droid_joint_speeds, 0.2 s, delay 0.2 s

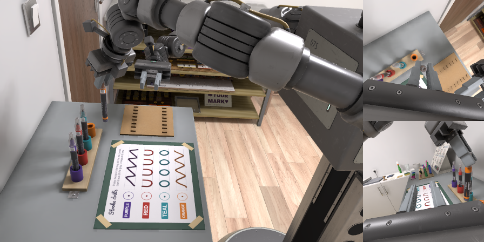R joints 69 59 -89 105 3 37 -109, 533 -168 1053, 15 99 0, 99 -15 0, 30. L joints 107 -10 -101 54 -59 13 113, 661 -132 1078, 32 -38 -87, -76 -65 1, 14. Torso joints 728. Base. Camera 573 623 1481, -15 -81 -57, -99 12 9

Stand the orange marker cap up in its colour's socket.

[0.00, 0.01, 0.00, 0.01, 0.00, 0.00, 0.00, 0.73, -0.01, -0.29, -0.60, -0.57, 0.28, 0.61, 0.06, 1.00, -0.002, 0.000, 0.000, 0.00]
